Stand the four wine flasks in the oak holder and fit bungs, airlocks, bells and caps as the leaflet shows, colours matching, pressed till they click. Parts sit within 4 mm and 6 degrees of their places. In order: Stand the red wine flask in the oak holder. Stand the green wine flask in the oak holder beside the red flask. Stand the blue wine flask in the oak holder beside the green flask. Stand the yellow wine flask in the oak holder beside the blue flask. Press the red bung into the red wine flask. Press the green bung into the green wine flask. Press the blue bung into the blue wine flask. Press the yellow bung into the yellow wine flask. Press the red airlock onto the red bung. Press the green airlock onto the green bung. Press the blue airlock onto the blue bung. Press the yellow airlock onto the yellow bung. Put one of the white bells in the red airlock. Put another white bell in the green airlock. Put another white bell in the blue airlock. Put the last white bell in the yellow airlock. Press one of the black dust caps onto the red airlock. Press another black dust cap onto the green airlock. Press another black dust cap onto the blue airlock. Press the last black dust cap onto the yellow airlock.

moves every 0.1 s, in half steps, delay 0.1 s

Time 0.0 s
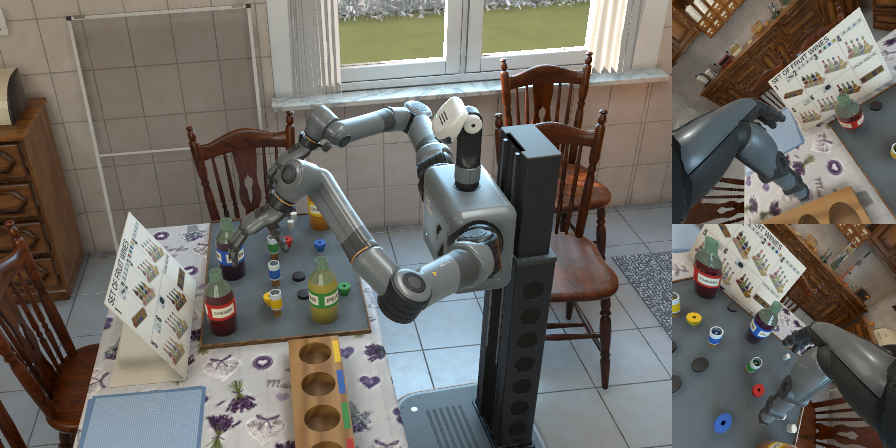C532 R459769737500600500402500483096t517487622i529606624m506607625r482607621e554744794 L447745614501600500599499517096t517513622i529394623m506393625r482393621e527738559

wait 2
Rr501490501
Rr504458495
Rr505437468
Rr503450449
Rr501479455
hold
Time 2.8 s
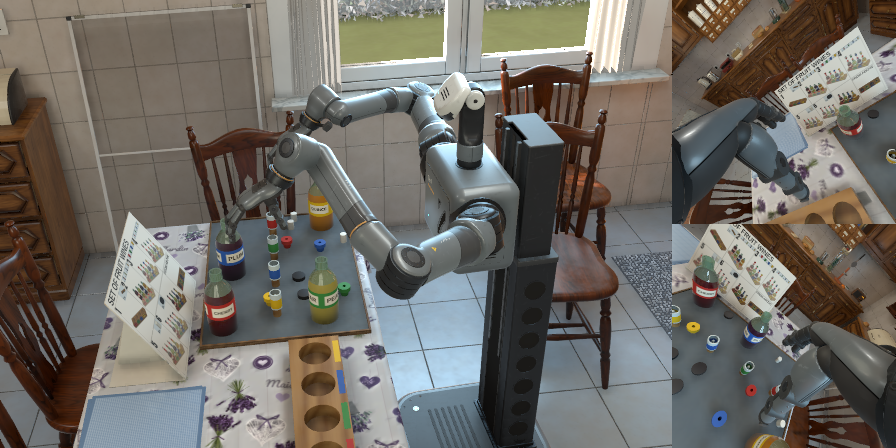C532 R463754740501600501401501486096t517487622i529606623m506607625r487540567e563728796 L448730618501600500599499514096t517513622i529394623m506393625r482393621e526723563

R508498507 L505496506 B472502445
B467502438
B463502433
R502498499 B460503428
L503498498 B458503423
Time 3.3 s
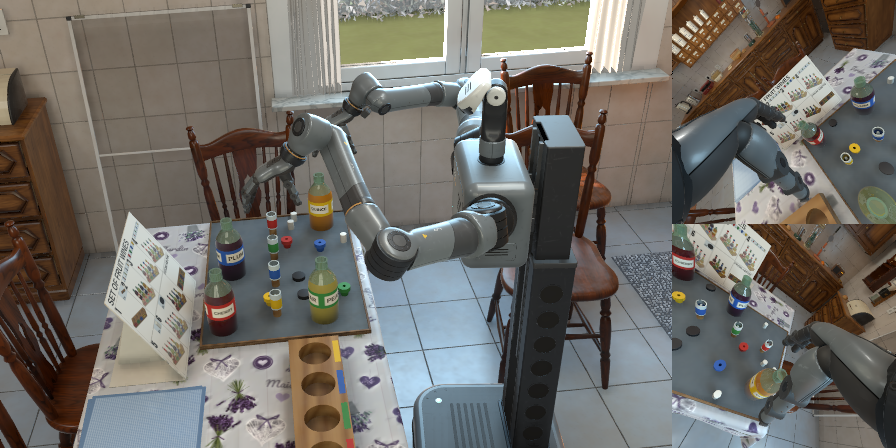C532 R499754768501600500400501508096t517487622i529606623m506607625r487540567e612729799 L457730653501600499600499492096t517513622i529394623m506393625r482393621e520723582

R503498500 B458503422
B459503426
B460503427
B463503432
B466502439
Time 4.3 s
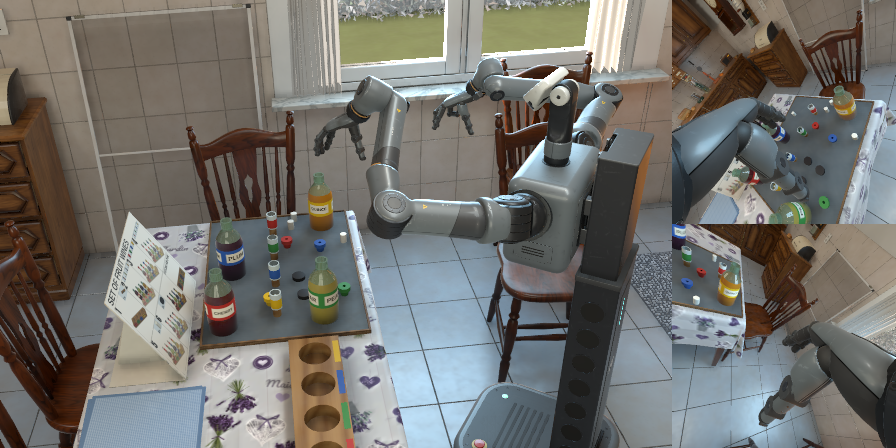C532 R588754795500600500414500552096t517487622i529606623m506607625r487540567e698728775 L499729710500600499585499448096t517513622i529394623m506393625r482393621e523723617

R494502499 B500501502
L494502499 B502501510
B502501517
B503501524
R502498499 B504501532
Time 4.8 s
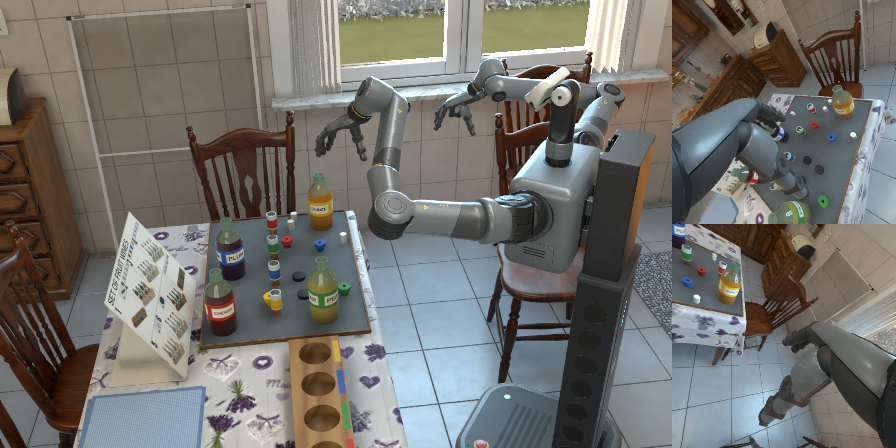C532 R583754793500600500413501549096t517487622i529606623m506607625r487540567e692728778 L497729706500600499587499451096t517513622i529394623m506393625r482393621e525723611

L500500497 B504501539
R496500498 B505501546
R496500498 B506501551
B507501557
L499500498 B507501562
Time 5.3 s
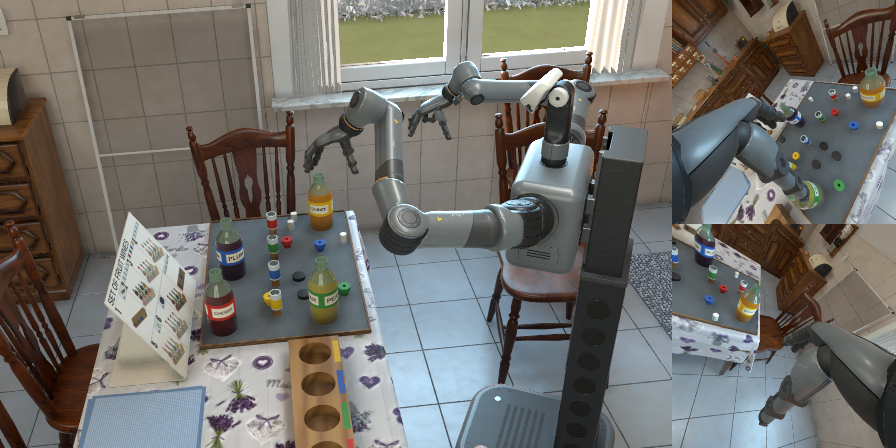C532 R559754783501600500406500534096t517487622i529606623m506607625r487540567e667728786 L489729682501600499594499466096t517513622i529394623m506393625r482393621e533723592

B507501566
L500500497 B508501571
R500498497 B509501575
B509501577
B508501580
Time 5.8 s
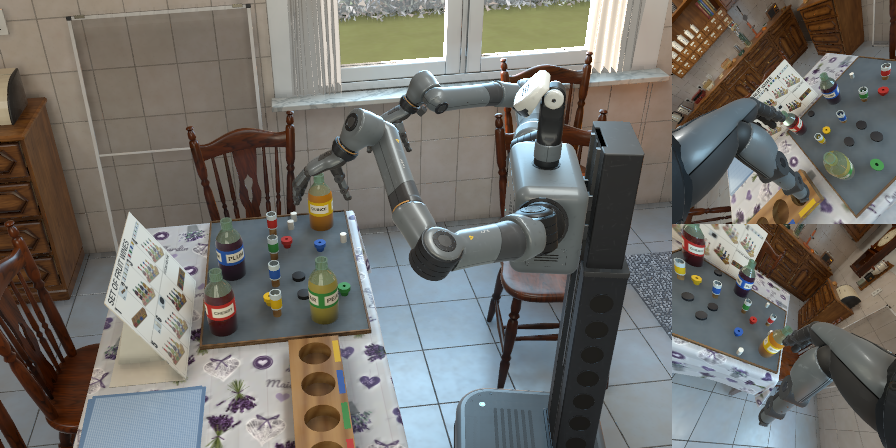C532 R525754758501600500400501507096t517487622i529606623m506607625r487540567e627728790 L484729642501600499600499492096t517513622i529394623m506393625r482393621e551723567

L502498499 B509501583
B509502583
B509502583
B509502582
R500500500 B509502581
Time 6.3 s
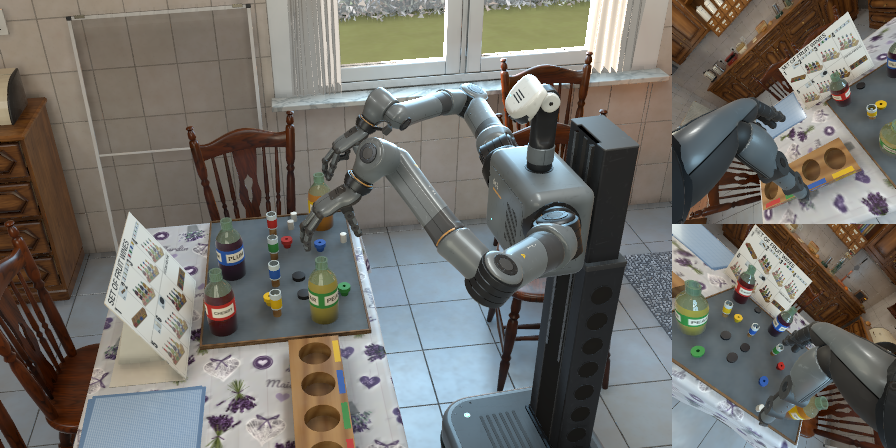C532 R495754718501600500403501476096t517487622i529606623m506607625r487540567e582728781 L493729595501600500597499524096t517513622i529394623m506393625r482393621e580723545

B508502579
B508502576
B508502573
B507502570
B507502565
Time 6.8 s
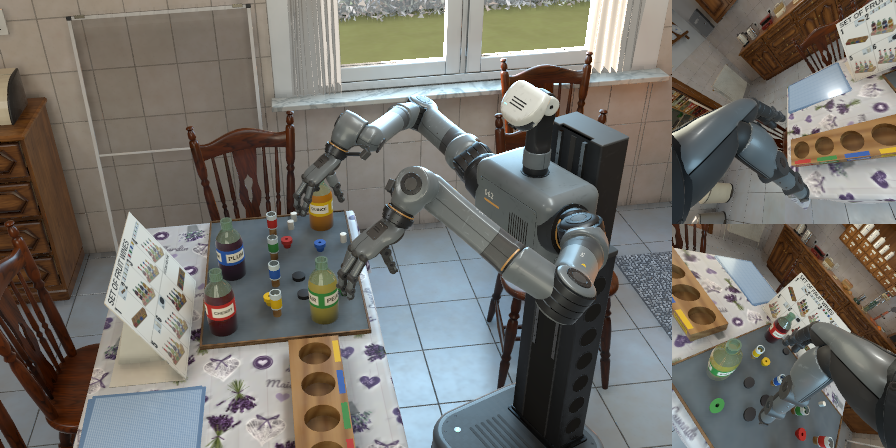C532 R480754675500600501414501449096t517487622i529606623m506607625r487540567e545727760 L514729556501600500586499551096t517513622i529394623m506393625r482393621e611723534

B506502562
R501500502 B505502556
B505502550
L500498503 B505502544
L498500501 B504502537
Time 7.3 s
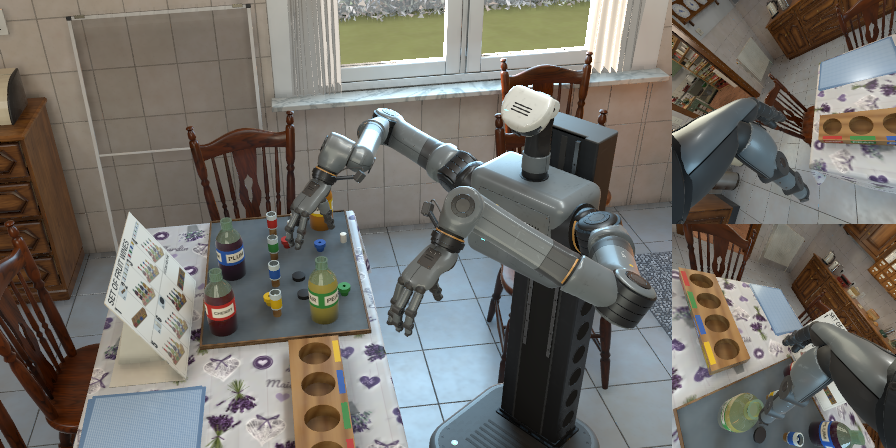C532 R477754641500600501427501431096t517487622i529606623m506607625r487540567e523728740 L536729533501600500573499568096t517513622i529394623m506393625r482393621e634723532

R500500503 B503502530
L500500503 B502502524
B501502517
R501498504 L498498504 B500502510
R500500503
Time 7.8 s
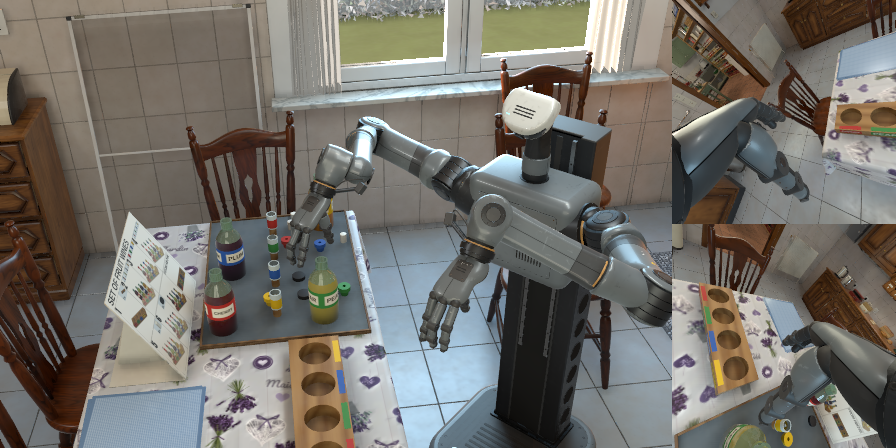C532 R478754628500600501434501425096t517487622i529606623m506607625r487540567e517728732 L546729525501600500567499575096t517513622i529394623m506393625r482393621e643723532

L498500501
hold
hold
Re497508500 B500500500
Re492522496
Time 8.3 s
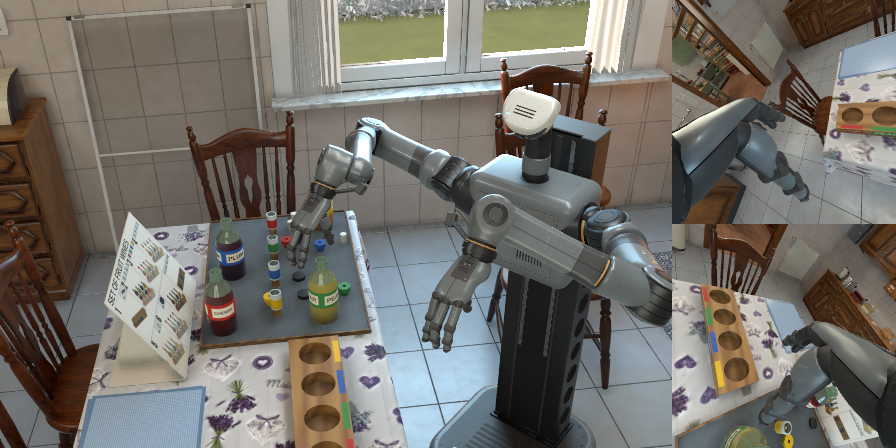C532 R479754627500600501434501425096t517487622i529606623m506607625r487540567e517729732 L547729525501600500566499575096t517513622i529394623m506393625r482393621e643723532

Re488536494
Re486544491
Re484546485
Re484554482 L500500500e500502500
Re483556478
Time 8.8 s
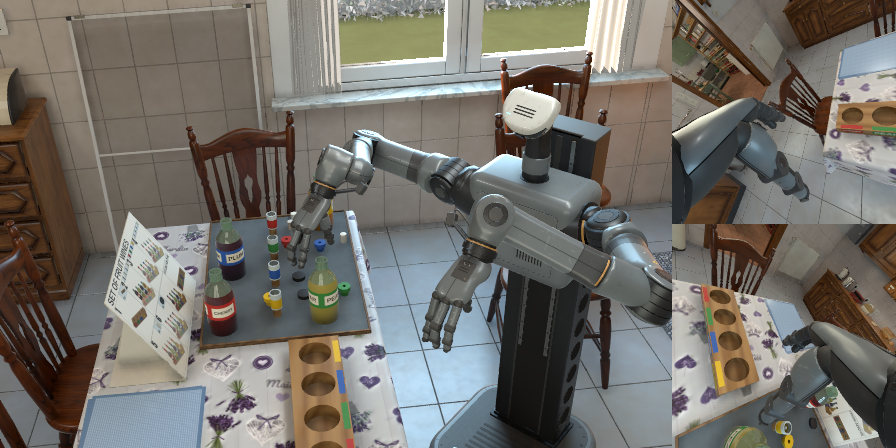C532 R478754628500600500434500425096t517487622i529606623m506607625r487540567e513741728 L546729525501600500566499575096t517513622i529394623m506393625r482393621e643723532

R502500499e484560475
Re484564469
Re484570459
Re488562457
hold
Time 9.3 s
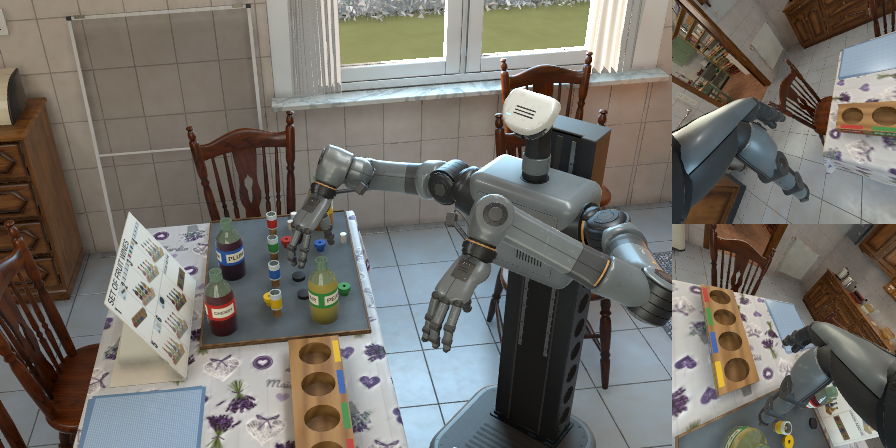C532 R478754628500600500434500425096t517487622i529606623m506607625r487540567e509758719 L546729525501600500566499575096t517513622i529394623m506393625r482393621e643723532

hold
hold
hold
hold
R476504505500502500500t500504501i500497501m500496500 L522482499500502500500
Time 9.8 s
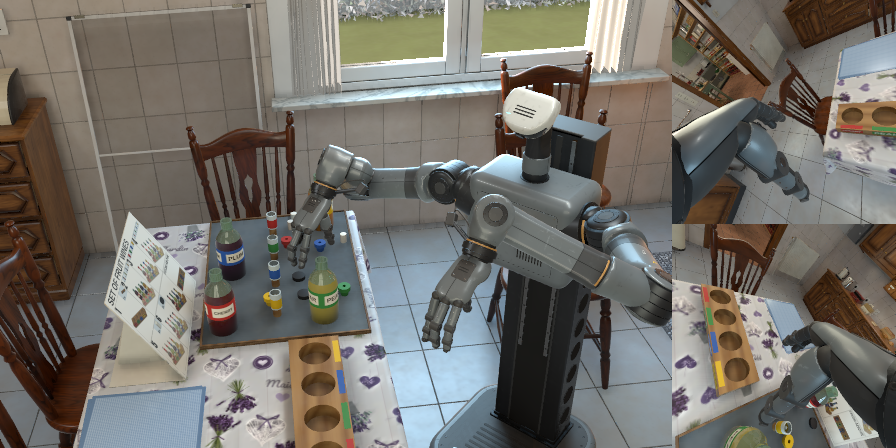C532 R479754628500600501434500425096t517487622i529606623m506607625r487540567e508759718 L546729525501600500566499575096t517513622i529394623m506393625r482393621e643723532

R450506510500506500500t500509502i499491501m500491500 L546464498500504500500
R423512518500510500500t500510501i499489501m500488500 L572458496500506500500
R402518523500514500500i499490500m500489500 L591460494500508500500
R393524528500518500500t500505500i500496500m500495500 L601468494500510500500
R390526530498520501500t500502500i500499500m500499500 L605476493500512500500
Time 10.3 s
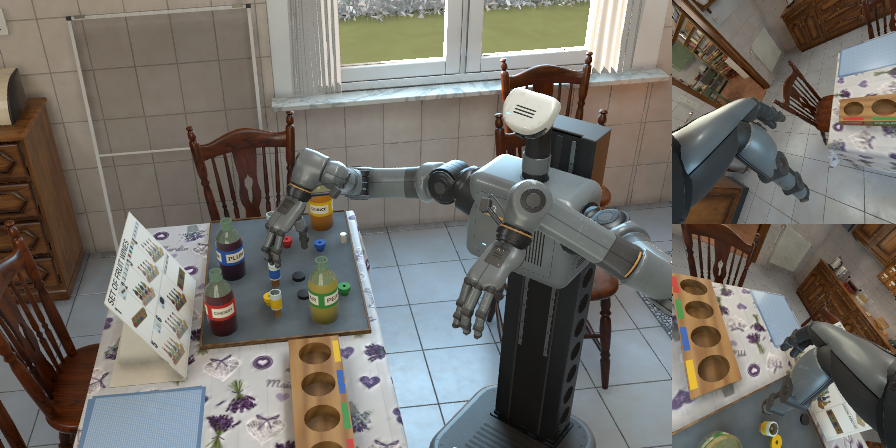C532 R457758633501600501426501432078t517499623i528593625m506593625r487540567e508758718 L566720524500600500571500571096t517513622i529394623m506393625r482393621e660721534

R390524537500522503500t500508501i500497500m500497500r500500499 L607484492500512500500
R390526543500522503500t500503500i500499500m500498500r500499500 L607488492502510499500e614480552
R393530541500522503500t500505500i500498500m500497500r500500499 L602492493502510499500
R395534537501520502500t500498500i500501500m500501500r500500501 L595494493500508500500
R403534531501518502500m500501500 L574496495500506500500
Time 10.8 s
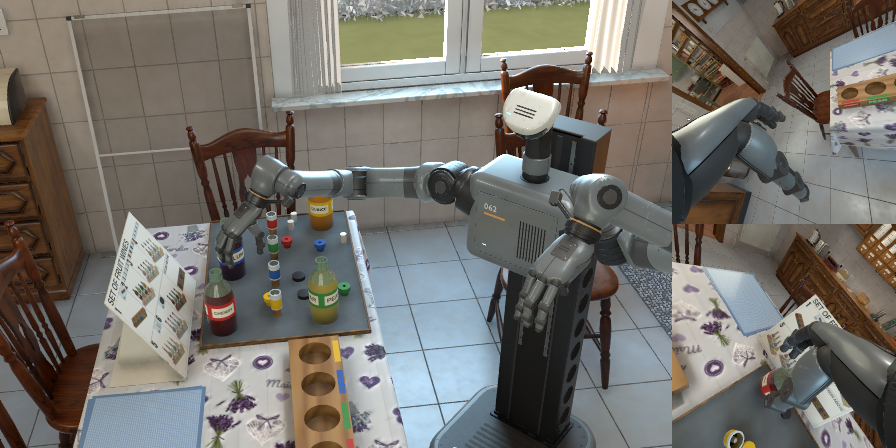C532 R428766643501600500415501448070t517504624i528591625m506591625r487540566e505756714 L594717521500600500577500563096t517513622i529394623m506393625r482393621e691714550

R415532524500514503500 L549496498
R435528514500510503500 L524498499
R457524510
R478514504
R494504499
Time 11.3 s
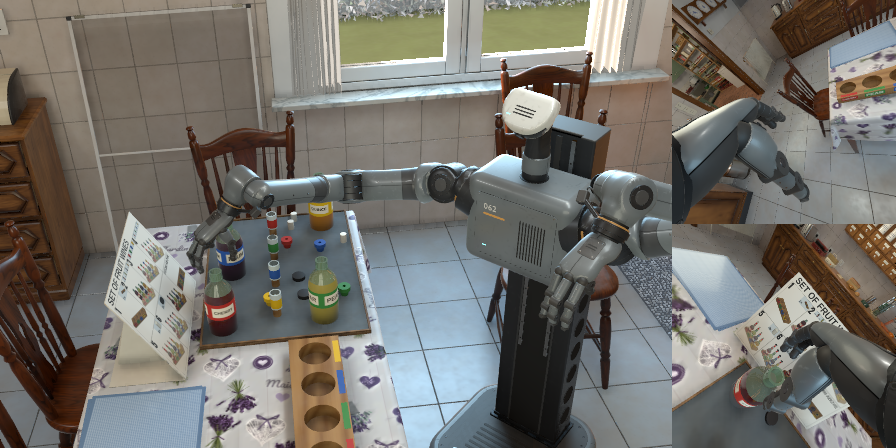C532 R412772648501600500411501455074t517501624i528592625m506592625r487540567e502755709 L600717521500600500578500562096t517513622i529394623m506393625r482393621e698706561

R500500500498502501500 L503500500
hold
R500500500
hold
R499502498t500501500i500498500m500497500
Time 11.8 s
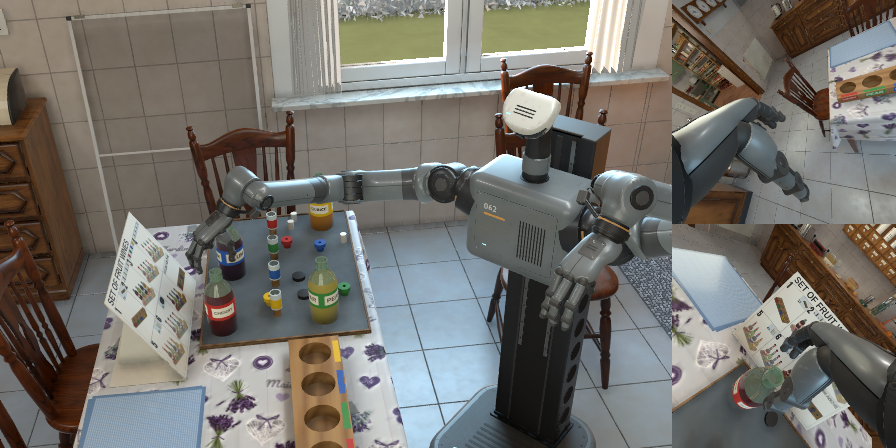C532 R412773648500600500411500455074t517501624i528592625m506592625r487540567e502756709 L600717521500600500578500562096t517513622i529394623m506393625r482393621e698706562

R498518501t500507500i499492500m500492500
R498534504t500510500i499489500m500488500
R498542504t500510500i499489500m500488500
R498538501t500510500i499488500m500488500
R500530500501500502500t500509500i499488500m500488500
